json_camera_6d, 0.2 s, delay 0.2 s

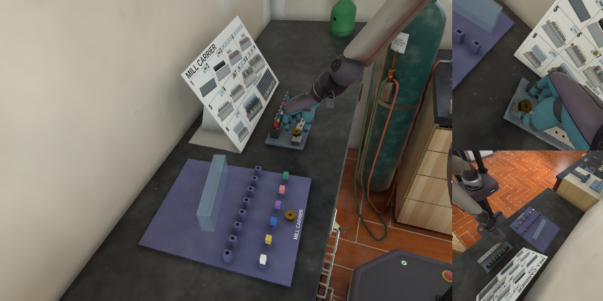R 210 -57 924, 13 72 68, -92 -17 35, 10, tips 15 30 124, 15 65 125, 6 45 63, -10 42 56, -22 42 51. Base. Camera 673, -13 -72 -68
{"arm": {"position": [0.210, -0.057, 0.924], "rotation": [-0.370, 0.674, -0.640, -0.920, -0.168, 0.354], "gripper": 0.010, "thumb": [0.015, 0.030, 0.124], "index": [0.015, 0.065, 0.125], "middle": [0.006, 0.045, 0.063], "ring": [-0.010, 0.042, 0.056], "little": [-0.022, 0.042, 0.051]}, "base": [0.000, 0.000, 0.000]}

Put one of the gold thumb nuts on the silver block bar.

{"arm": {"position": [0.211, -0.053, 0.928], "rotation": [-0.370, 0.674, -0.640, -0.920, -0.168, 0.354], "gripper": 0.000, "thumb": [0.015, 0.048, 0.119], "index": [0.018, 0.047, 0.119], "middle": [0.006, 0.044, 0.063], "ring": [-0.011, 0.043, 0.056], "little": [-0.022, 0.042, 0.051]}, "base": [0.000, 0.000, 0.000]}
